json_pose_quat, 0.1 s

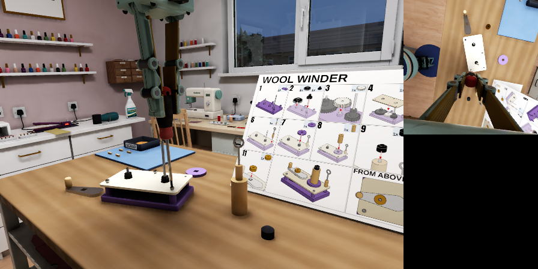R 606 17 222, 0 0 -100, 99 -11 0, 31. Base. Camera 208 -296 270, 84 49 -22, 50 -87 -4
{"arm": {"position": [0.606, 0.017, 0.222], "rotation": [0.000, 0.745, 0.667, -0.001], "gripper": 0.031}, "base": [0.000, 0.000, 0.000]}

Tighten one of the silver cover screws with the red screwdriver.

{"arm": {"position": [0.605, 0.017, 0.221], "rotation": [0.000, 0.641, 0.767, -0.001], "gripper": 0.000}}
